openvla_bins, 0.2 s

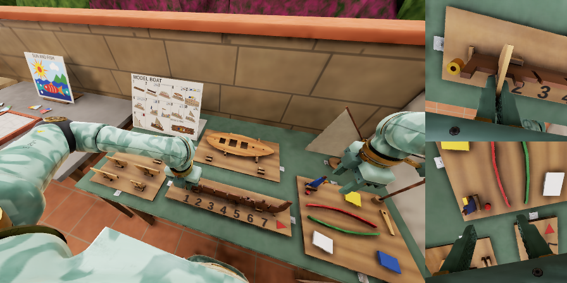R 397 121 437, 0 68 74, -28 71 -65, 55. L -94 168 532, 0 68 73, 96 21 -19, 4. Base. Head 17 47. Camera 572, 0 -68 -73

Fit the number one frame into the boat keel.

128 128 128 128 128 128 127 128 130 130 126 127 129 0 128 128 128 128 128
